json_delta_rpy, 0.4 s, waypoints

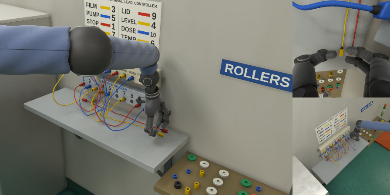R 986 -423 29, 21 -7 -97, 96 20 19, 23, tips 0 -23 158, 15 22 160, -15 22 160. Base. Camera 163 -1105 697, 66 61 -43, 70 -72 5

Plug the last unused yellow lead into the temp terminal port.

{"arm": {"position": {"x": 2.3, "y": 0.4, "z": 0.1}, "rotation": {"roll": -0.2, "pitch": -0.3, "yaw": 0.1}, "index": {"index_x": 0.0, "index_y": -0.3, "index_z": 0.1}, "middle": {"middle_x": 0.0, "middle_y": -0.1, "middle_z": 0.1}}, "base": {"forward": 0.3, "left": 0.0, "turn_left": 0.0}}
